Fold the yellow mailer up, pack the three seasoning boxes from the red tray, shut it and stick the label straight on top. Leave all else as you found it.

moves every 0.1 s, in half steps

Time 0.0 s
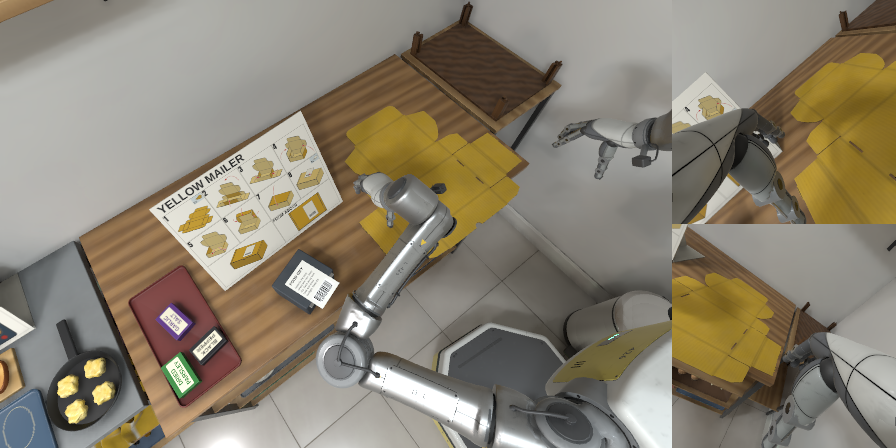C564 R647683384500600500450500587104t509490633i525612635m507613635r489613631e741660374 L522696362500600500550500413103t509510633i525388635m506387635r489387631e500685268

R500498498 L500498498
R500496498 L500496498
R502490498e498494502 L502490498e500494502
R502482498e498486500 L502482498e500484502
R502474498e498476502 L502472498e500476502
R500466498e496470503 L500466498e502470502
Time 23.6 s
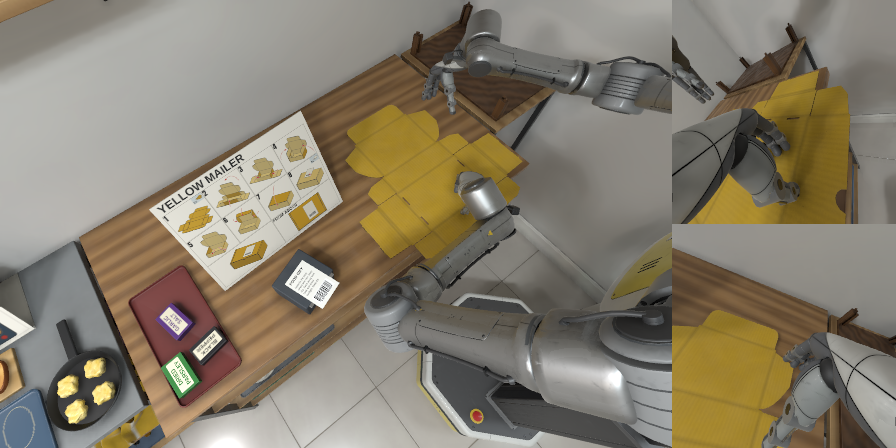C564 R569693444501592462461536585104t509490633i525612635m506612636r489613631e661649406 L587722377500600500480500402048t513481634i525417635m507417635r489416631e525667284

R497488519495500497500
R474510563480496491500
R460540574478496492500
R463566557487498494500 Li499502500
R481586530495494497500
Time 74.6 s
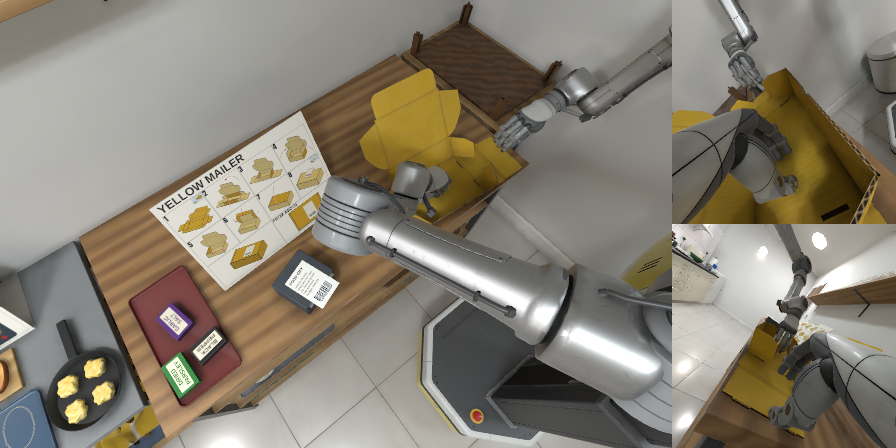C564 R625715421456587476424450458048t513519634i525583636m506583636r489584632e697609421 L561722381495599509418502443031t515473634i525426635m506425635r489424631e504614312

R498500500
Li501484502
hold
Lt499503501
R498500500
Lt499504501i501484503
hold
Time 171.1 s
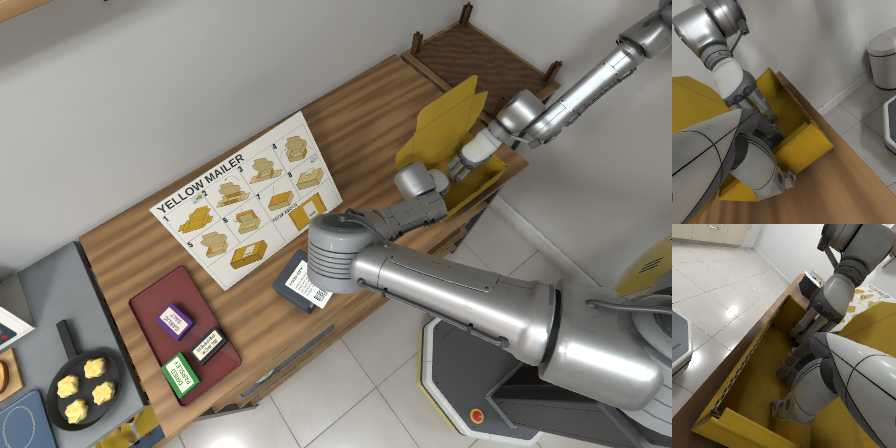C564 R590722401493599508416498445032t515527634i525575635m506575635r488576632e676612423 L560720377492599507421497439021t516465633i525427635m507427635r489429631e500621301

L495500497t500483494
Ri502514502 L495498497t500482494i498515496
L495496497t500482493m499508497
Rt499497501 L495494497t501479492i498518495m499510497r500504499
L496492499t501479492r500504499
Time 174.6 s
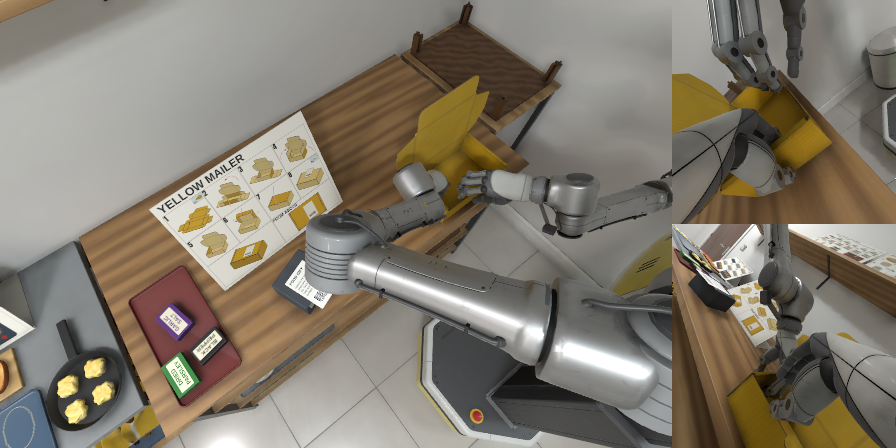C564 R581699367458585532416450523032t515526635i525575635m506575635r488576632e710679362 L559720377491599506421497439008t517461633i525437635m506436635r489437631e499621300

R450532458511532516500e445560365 Lt500496499i499502499
R453548465510526512500 Lt500497500r500501500
R470536479507514507500 Lt500498500
R490512491503504504500 Lt500499500i500500501r500501499
R500500498
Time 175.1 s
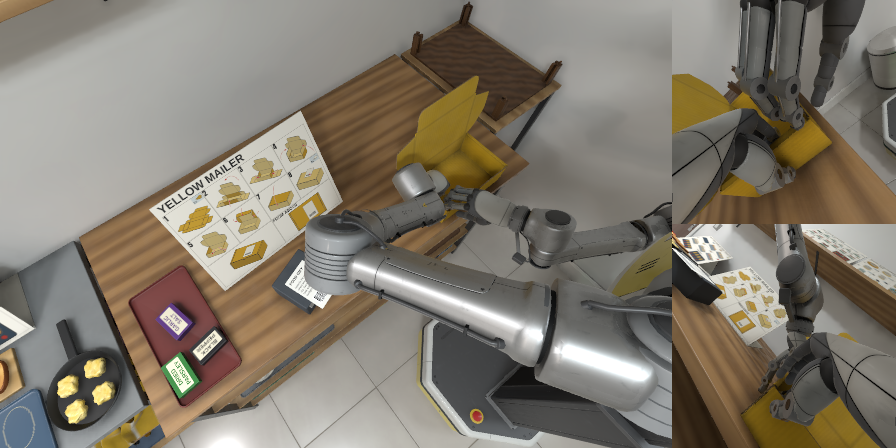C564 R573706362458580543424443532032t515526635i525575635m506575635r488576632e700688339 L559720376491599507421497439008t517461634i524437635m506437635r489438631e499621300

Lt499500500i501500500
Lr499500500
Lt500501500r500499500
L502498498
hold
hold
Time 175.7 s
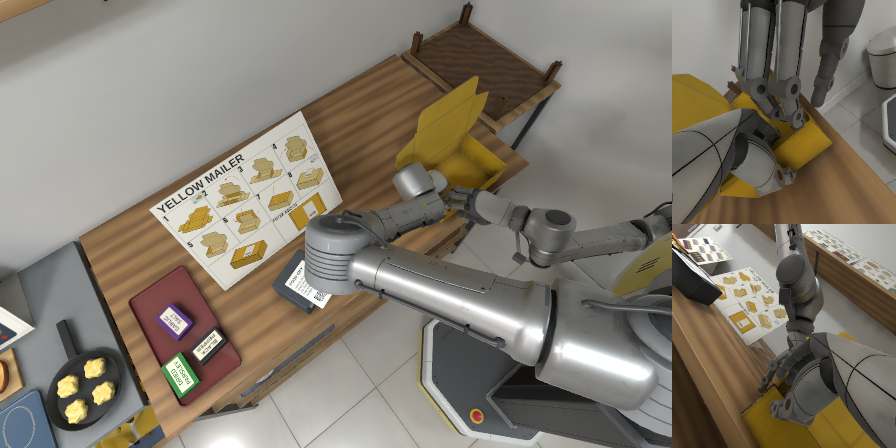C564 R573706362458580543424443532032t515526635i525575635m506575635r488576632e700688340 L559720376491599506421497439009t516463634i525437635m506437635r489437631e499621300

hold
R500508500 Lm500499500r500499500
R500516502 Li500499500r500497500
R500518502
R500514500
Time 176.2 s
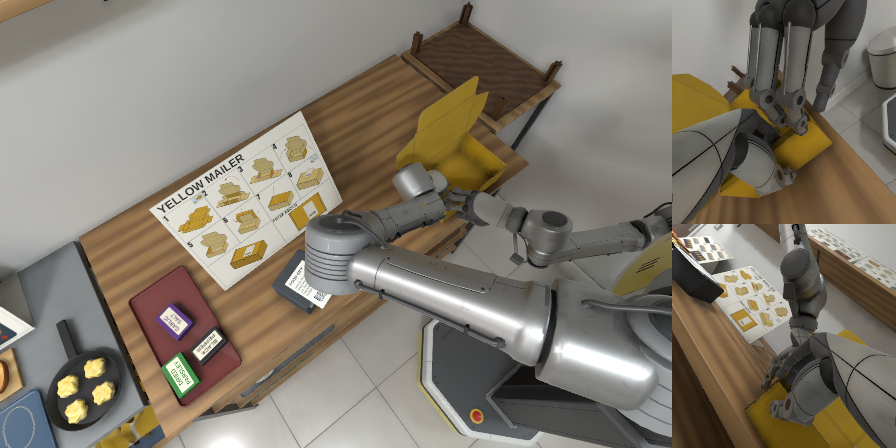C564 R573709362458580543424443531033t515526635i525575635m506575635r488576632e700688339 L559720376491599506421497439010t516463634i525436635m506436635r489435631e499621300

R502514498 Lt500501501i500499501m500499501
R502514498i499499500
R502512500 Lt500501500
Ri499496500m501500501 Lt500501500i500499500m500499500r500499500
Lt500502500i500498500m500498500r500498500
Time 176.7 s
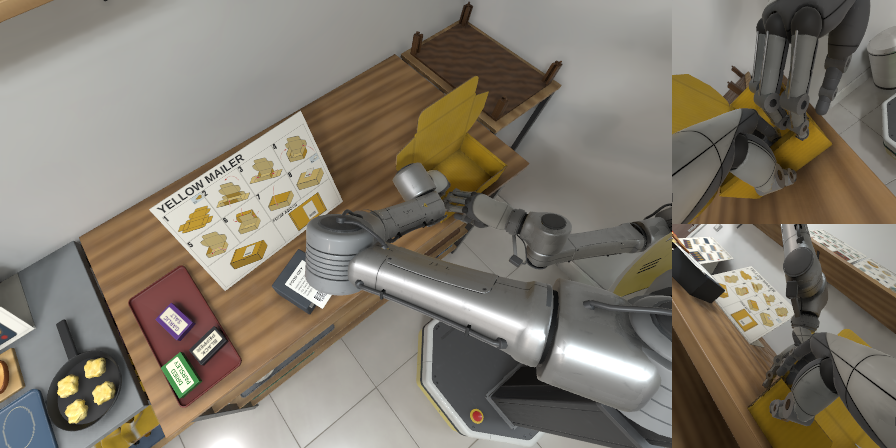C564 R573710362457579544425442531035t515527635i525579636m505576635r488576632e700688339 L559720376491599506421497439013t516464634i525435636m506435636r489434631e499621300

Ri499494499m502499501 L502498500
Ri499493499
Ri498492499m502499500
hold
Ri498491498 Lt500501500m500499500
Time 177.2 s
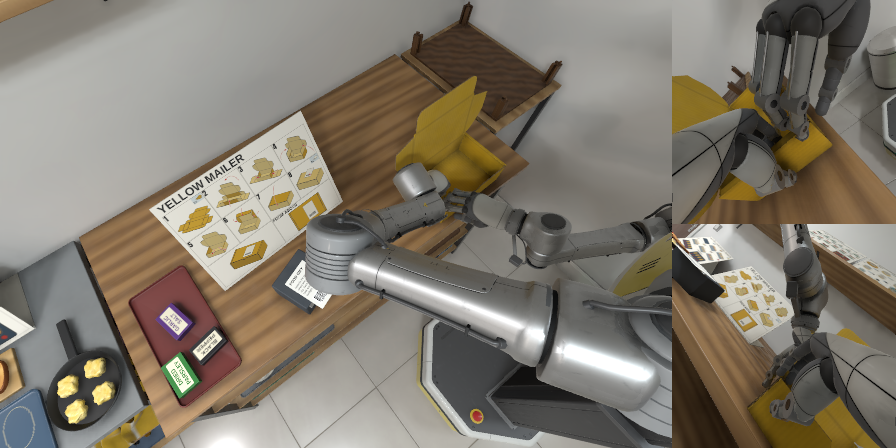C564 R573710362457579544425442531034t515527635i526578636m506576635r488576632e700688339 L559720376491599506421497439016t516466635i525433636m506433636r489432631e499621300

Ri498490498m502499500 Lt499504500i500496500m500496500r500496500
Ri498490498 Lt499507500i500492500m500492500r500493500
Ri498490498m502499500 Lt499507500r500493500
Ri498489498
Rm502499500
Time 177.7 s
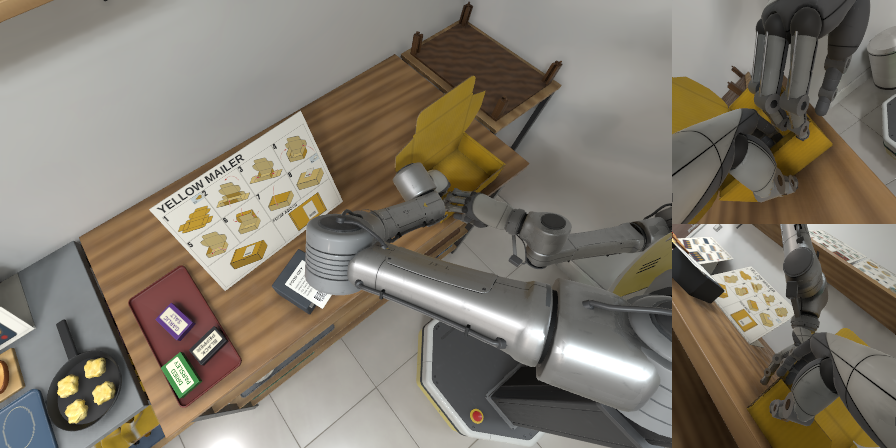C564 R572710362457579544425442531033t515527635i526577636m506575635r488576632e700688339 L559720376491599506421497439032t515474635i525425636m506425636r489425631e499621300

Ri497488497
hold
Ri497488497
Ri497488498
Ri497487498
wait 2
R507480495i498486497m503500501
R515452493497500496500t500503499i498492498m502499500r500497500e506498511
R543432505488494492500t501506500i500500499m500498501r500494500e529486540
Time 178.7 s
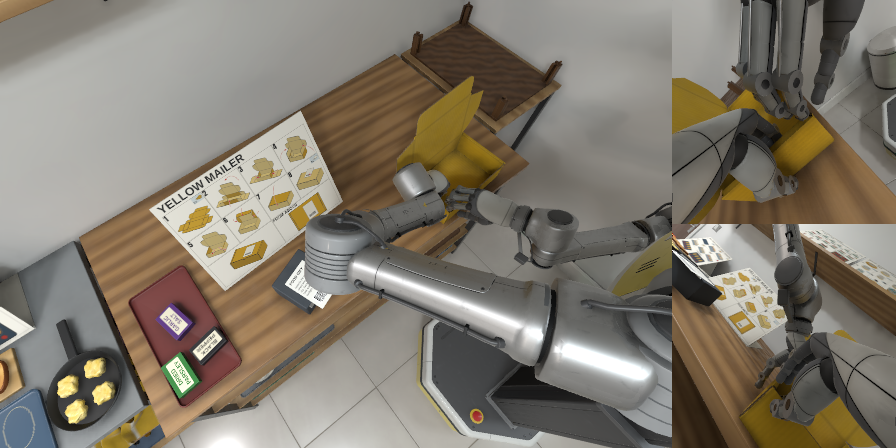C564 R574704361458580542424443532026t515528634i523567634m508573635r488574632e701688339 L559720376491599506421497439032t515474635i525425636m506425636r489424631e499621300

R574432520479488485500i501508502m498494500r500494500e555470574
R589440535475486482500t501504500r500494500e568452602
R587452548475484482500t501505500i501503501m499494500r500494500
R583466557481484485500t501505500m500494500r500494500
R578478564488484490500t501504500m500494500r500494500
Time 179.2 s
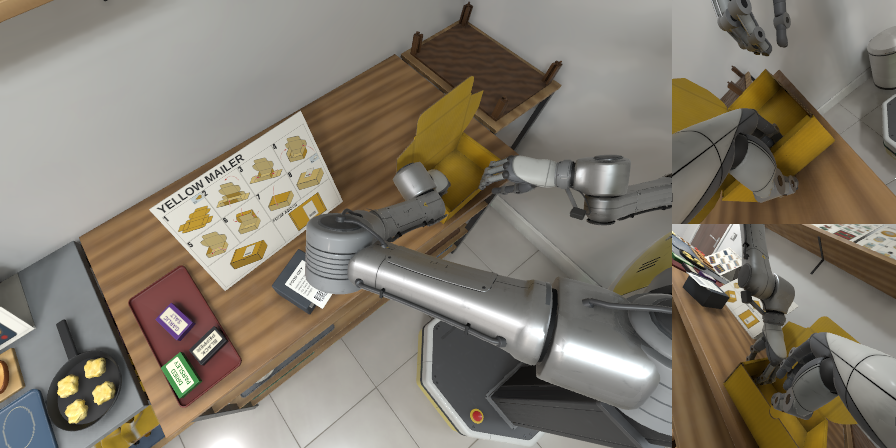C564 R597692372465592520413461530017t516536634i525575636m506564636r488564632e719675363 L559720377491599506421497439032t515474635i525425636m506425636r489424631e499621300

R575484570493484493500t501504500m500494500r500494500
R574486577495484495500t501504500m500494500r500494499e585380583
R571490581495484497500t501504500m500494500r500494499e576370576
R568492588495484495500t501504500e564366566
R563492593495484495500t501504500e545364561
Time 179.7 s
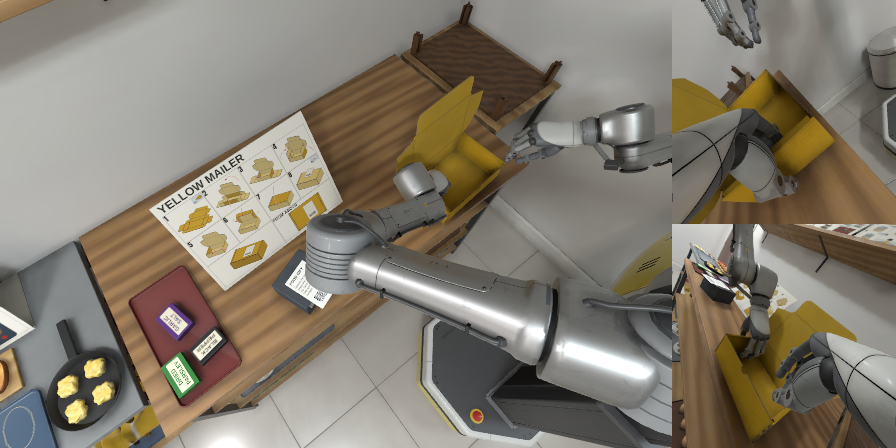C564 R615689393468594510408466518007t517542634i525575636m506555636r488555631e740643382 L559720377491599506421497439032t515474635i525425636m506425636r489424631e499621300

R557492598495484495500t501504500e528366558
R552496601495486495500t500502499i500497499m500499499r500503500e510374557
R543496596497488496500t501511496i499491498m500496498e493388554
R527496562t500502500i500497500m500500499r500500501e490430534
R510496523t500500501i500498501e492476514
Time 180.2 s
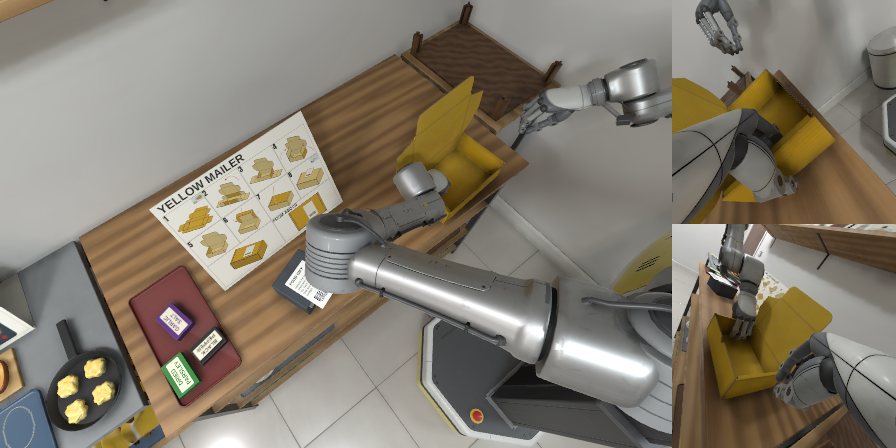C564 R626689414469595504405469510000t518547634i525570635m506555635r488557632e744614395 L559720377491599506421497439032t515474635i525425636m506425636r489424631e499621300

R502498498500500500500i500498501r500498500e495498505
Ri500495500m500499500e496502503
Ri500494500
Ri500495500
Ri500495500
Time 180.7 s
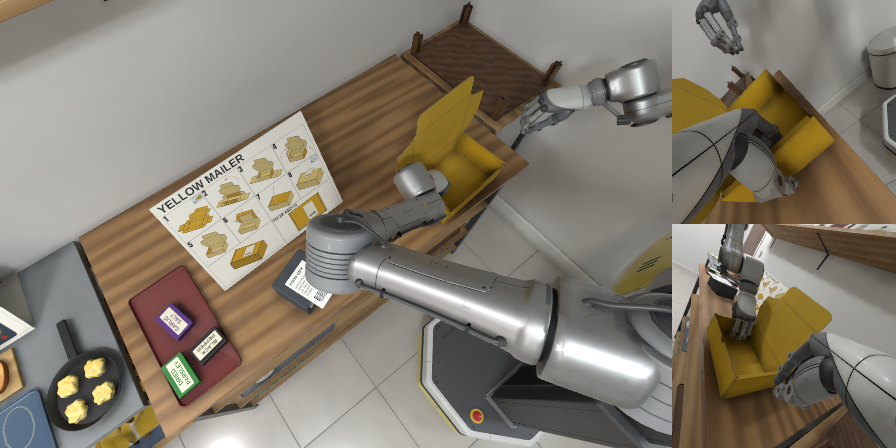C564 R626689414469595504405469510000t518546634i525563636m506555635r488555631e744614395 L559720377491599506421497439032t515474635i525425636m506425636r489424631e499621300

Ri500494500
Ri500494500 Lt501494500i500505500m500504500r500503500
Ri500494500 Lt501493500i500506500m500506500r500506500
Rt500505498i499497498m500498499 Lt501493500i500507500m500506500r500506500
Rt500504499i499499499 Lt501495500i500506500m500506500r500504500
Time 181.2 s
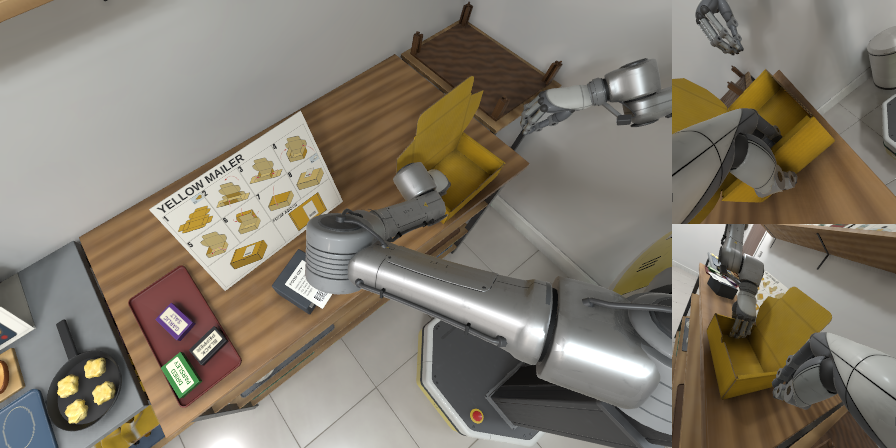C564 R626689414469595504405469510000t518546634i525558636m506555635r488555631e744614395 L559720377491599506421497439018t516467635i525432636m506431636r489430631e499621300

R500498498i500499499 Lt500497499i499503499m500502499r500505500
Rt500504499 Lt501490497i499506498m500503499r500507500
Rt500504499i500497499 Lt500499500i500501500m500502500r500502500
Rt500503499 Lt500501501
Rt500503499i499498499 Lt499500500m500499500r500501500
Rt500503499 Lt500501500m501500500r500499500
Lm501500500
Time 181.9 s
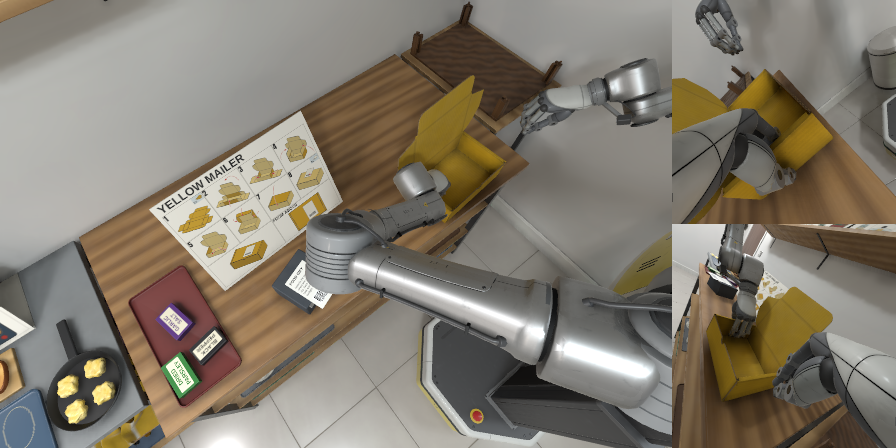C564 R626689414469595504405469510000t518547634i525559636m507555635r488555631e744614395 L559720377491599506421497439012t516463634i525435636m507435635r489435631e499621300

Rt500504499 Lm500501500r500499500
L495498493
L484498487
Rt500503499 L475500482500502500500
Rt500503499 L472500480
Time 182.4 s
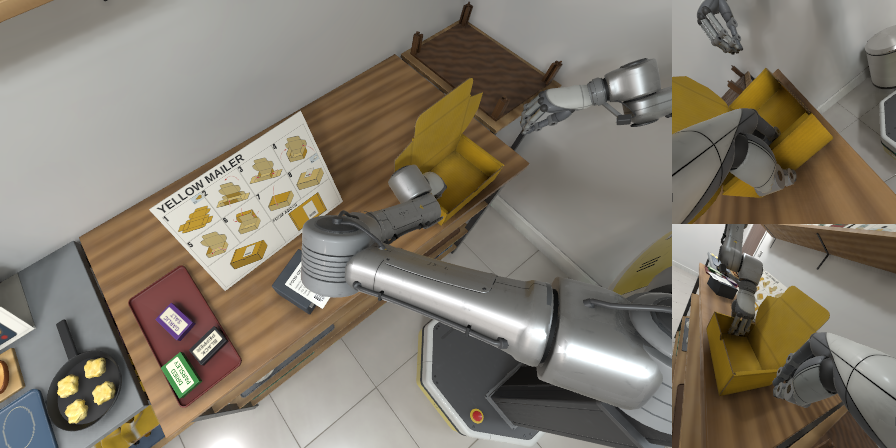C564 R626689414469595504405469510000t518547634i525559636m507555635r488555631e744614395 L556720374491599506420497440012t516464634i525435636m507435635r489434631e498620298

Rt500503499 L472498480500502500500
Rt500503499 L470498481500502500500
Rt500503499 L479498485t499503500i500496499m500496500r500496500
L490500491t499507500i500493500m500493500r500493500
Lt499509500i500491500m500491500r500491500
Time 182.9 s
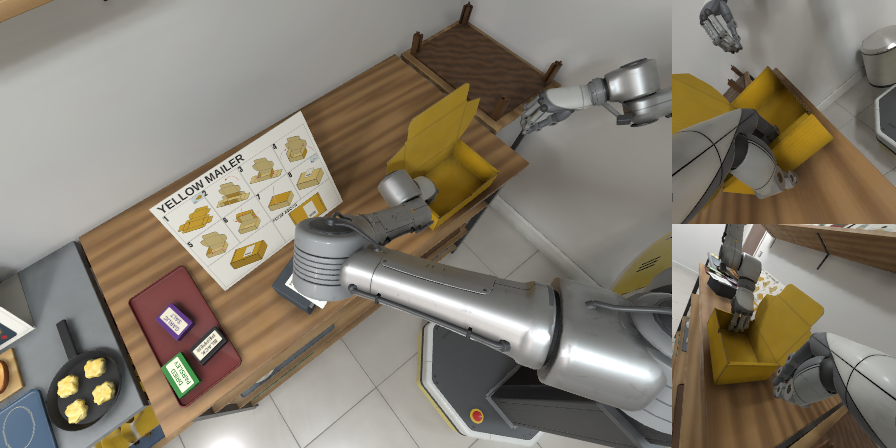C564 R626689414469595504405469510000t518547634i525559636m507555635r488555631e744614395 L550720371491599507420497440022t515469634i525430635m507430635r489429631e496616296

L499498496
hold
hold
hold
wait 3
L502480498502498498500
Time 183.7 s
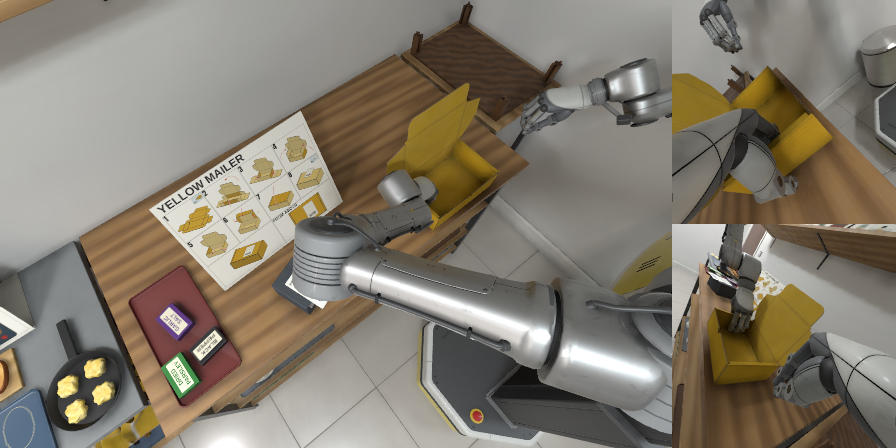C564 R626689414469595504405469510000t518547634i525559636m507555635r488555631e744614395 L550720371491599506420497440032t515473634i525425635m507425635r489425631e496616296

L500446498503494495500
L503420493505494493500
L508412486507496493500
L505424481505492493500t499503500i500497500m500497500r500497500
L492448475499480496500t499506500i500493500m500493500r500493500
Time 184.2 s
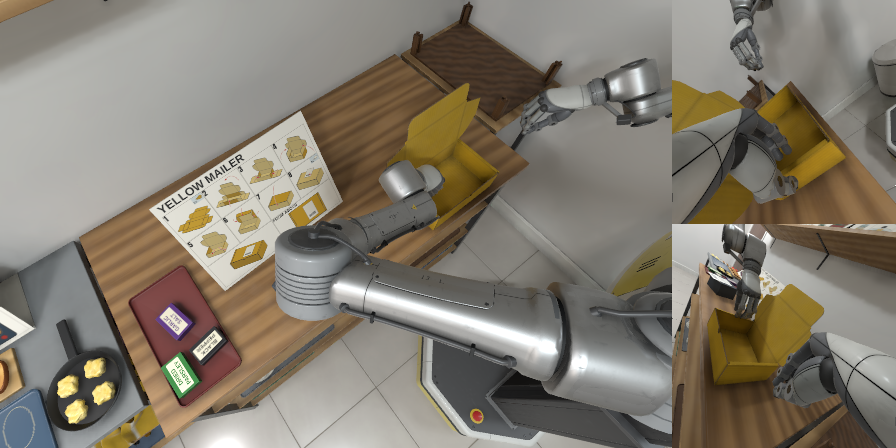C564 R626689414469595504405469510000t518547634i525559636m507555635r488555631e744614395 L551702370496599510423503436033t515474634i525425635m507425635r489424631e491608287

L481466471495468497500t498509500i500491500m500490500r500491500
L475472470493464497500t498511500i500490500m500489500r500490500
L473472470494464499500i500492500m500492500r500492500
L475470472496466499500t499505500
L482476477496474499500
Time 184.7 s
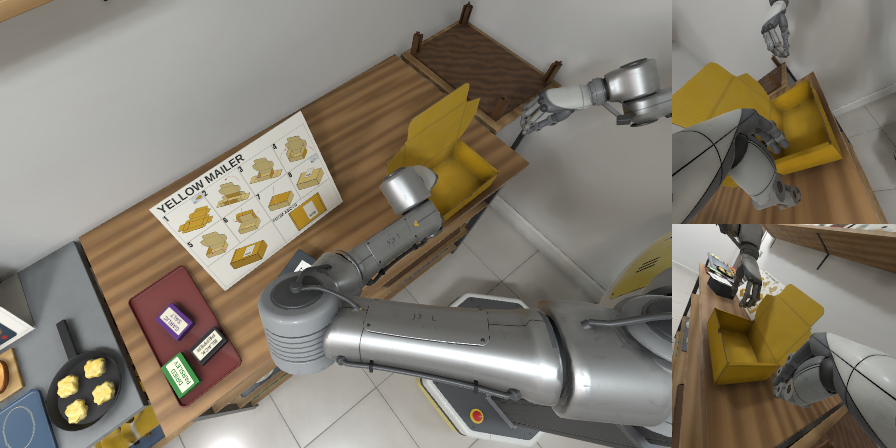C564 R626689414469595504405469510000t518547634i525559636m507555635r488555631e744614395 L545694363495600504446501416059t512487634i525411635m507411635r489411631e488612271

L492488487498486500500
hold
hold
hold
hold
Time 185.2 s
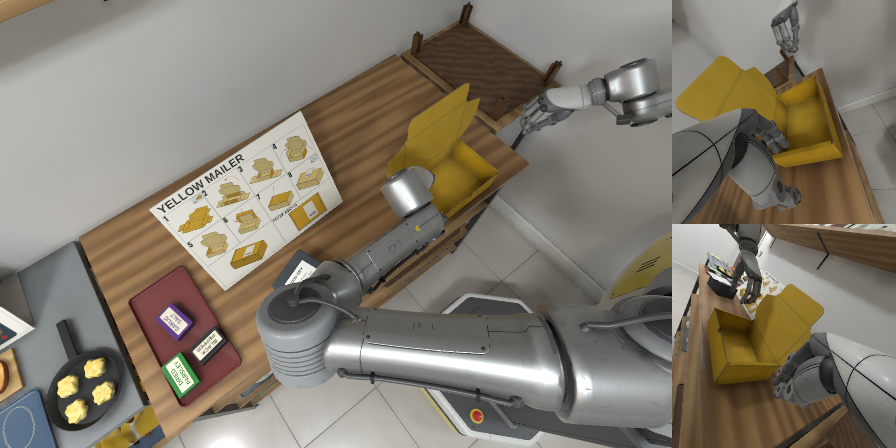C564 R626689414470595504405469510000t518547634i525559636m507555635r488555631e744614395 L544692361495600503451500413060t512488634i525411635m507411635r489410631e488613269

hold
hold
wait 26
R502498498 B500501500
R506498499 B501503500
R510498500 B502505500
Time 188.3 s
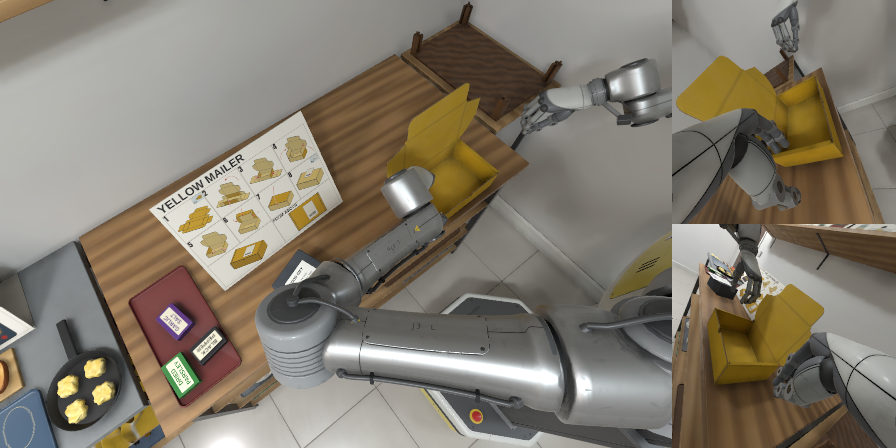C564 R626689414469595504405469510000t518547634i525559636m507555635r488555631e743613395 L544692361495600503451500413060t512488634i525411635m507411635r489410631e487613269

R514498500 B504506500
R516498501 B504508500
R521498503 B505510500
R525498502 B505511500
R528498499 B506512500
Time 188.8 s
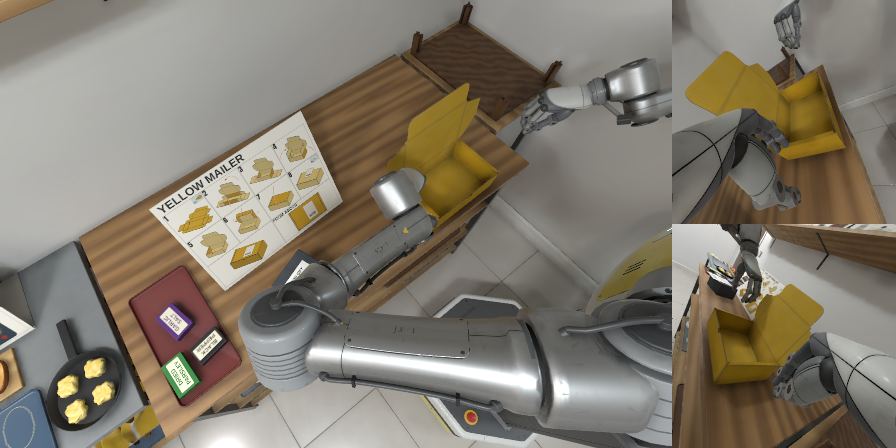C564 R626689414469595504405469510000t518547634i525559636m507555635r488555631e741611392 L538692360495600503451500413060t512488634i525411635m507411635r489410631e482613268

R529498503 B507514500
R531498503 B507515500
R529498505 B507515500
R531500503 B507515500
R533500502 B508515500
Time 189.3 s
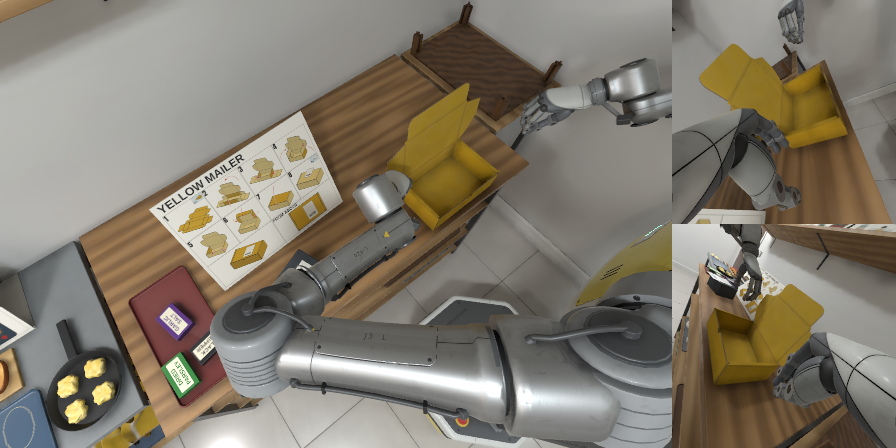C564 R626689414469595504405469510000t518547634i525559636m507555635r488555631e737606387 L530692358495600503451500413060t512488634i525411635m507411635r489410631e474613266

R533498502 B507514500
R529498505 B507513500
R527500504 B506513500
R527498502 B506512499
R523498502 B505511499
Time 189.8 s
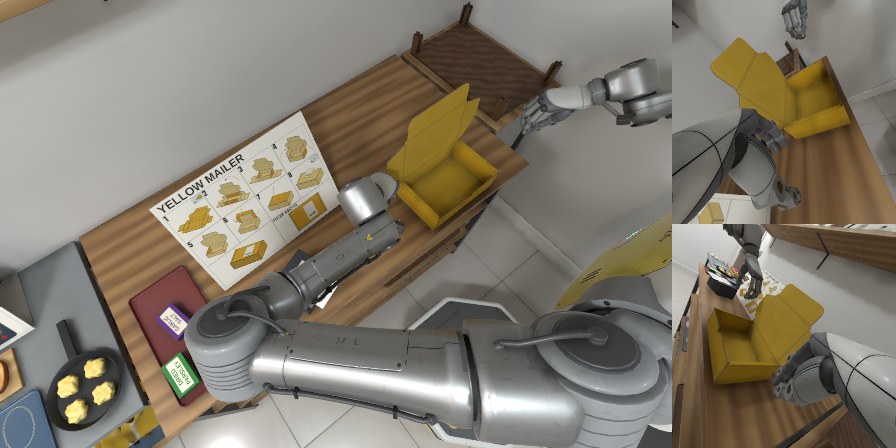C564 R626689414469595504405469510000t518547634i525559636m507555635r488555631e733603382 L523692357495600503451500413060t512488634i525411635m507411635r489410631e467613265

R520498501 B504509500
R516500499 B503507500
R512498500 B503505500
R508498501 B502504500
hold
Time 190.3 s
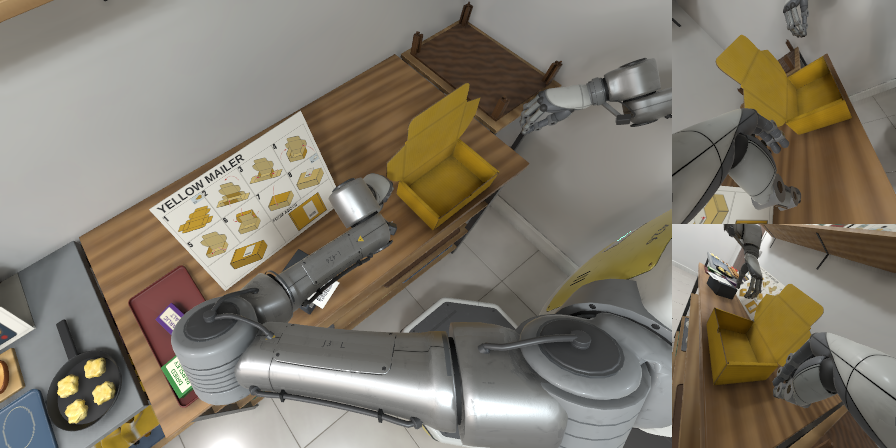C564 R626689414469595504405469510000t518547634i525559636m507555635r488555631e730601380 L519692357495600503451500413060t512488634i525411635m507411635r489410631e463613264

hold
hold
hold
hold
hold
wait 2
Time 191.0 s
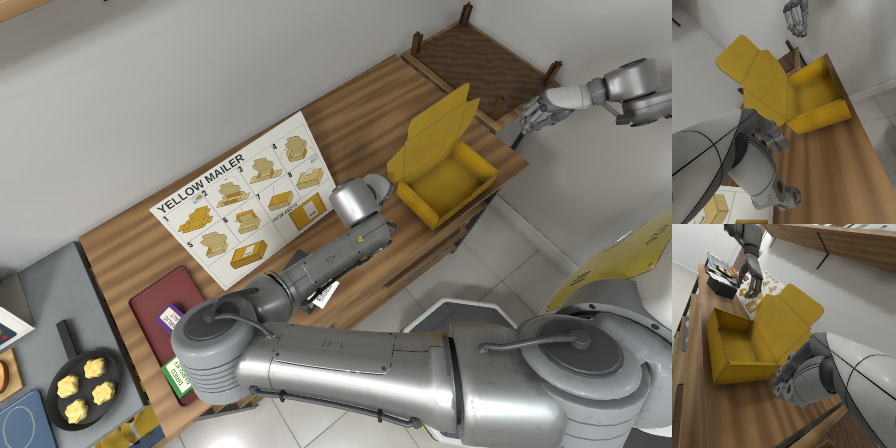C564 R626689414469595504405469510000t518547634i525559636m507555635r488555631e730601380 L519692357495600503451500413060t512488634i525411635m507411635r489410631e463613264

hold
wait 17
L477496463500484498500t500501500i500499500m500498500r500498500
L457494428500468498500t500503500i500497500m500497500r500497500
L444494412499462496500
L440496413501462496500
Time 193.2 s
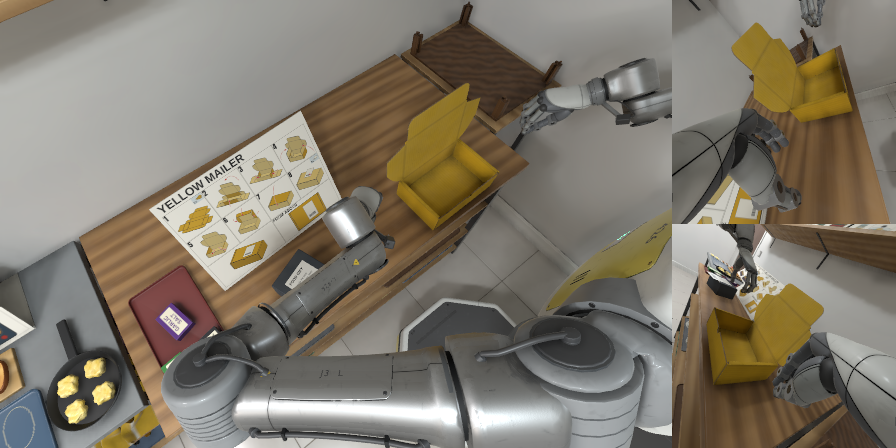C564 R626689414469595504405469510000t518547634i525559636m507555635r488555631e730601380 L512691346496600502467500406065t512490634i525408635m507408635r489408631e462613249

L438498419499460496500
L436498422500460498500
L433498426500462498500
L429498427500462498500e517464420
L425500430497460496500
